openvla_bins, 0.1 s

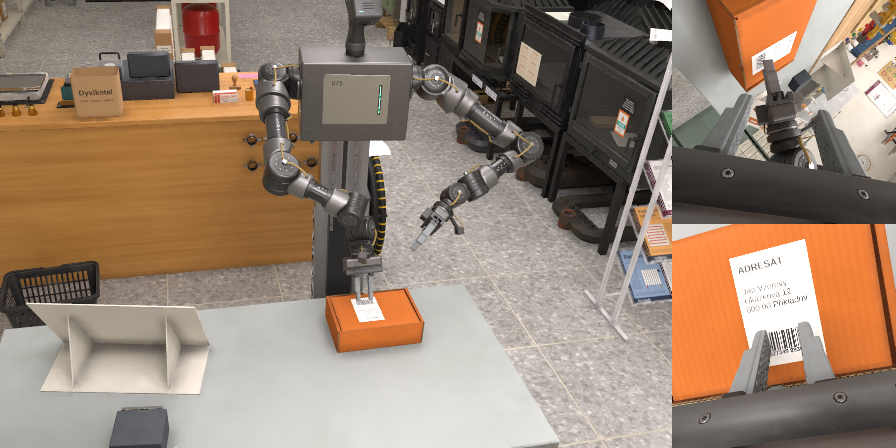R 86 218 2028, 6 99 11, -97 9 -21, 28. L 253 60 2081, -60 72 -35, 17 -31 -94, 60. Base. Camera 2162, 4 -85 -52

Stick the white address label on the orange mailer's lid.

122 112 122 128 128 128 141 128 128 128 128 128 128 138 128 128 128
